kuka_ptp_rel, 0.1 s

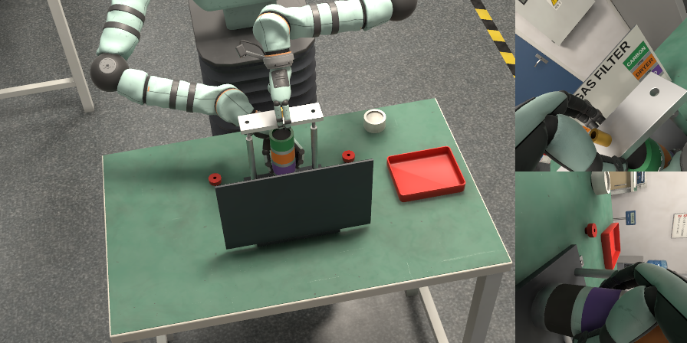R joints 57 40 -76 102 37 -38 4, 479 -4 77, 61 4 -79, 0 100 5, 49, tips 13 7 105, 18 69 105, 3 68 105. L joints 83 32 -68 104 86 -112 122, 481 -5 245, 0 0 -100, -100 0 0, 42, tips 13 -11 104, 18 -66 105, 4 -67 105. Torso joints 340. Base. Camera 1727 -168 1479, -66 5 -75, 17 98 -8

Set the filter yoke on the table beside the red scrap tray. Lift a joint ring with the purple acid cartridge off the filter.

R: GRIP(33.8)
L: PTP_REL {A1 0.03, A2 0.01, A3 0.03, A4 -0.02, A5 0.05, A6 -0.01, A7 -0.02}
L: GRIP(27.4)
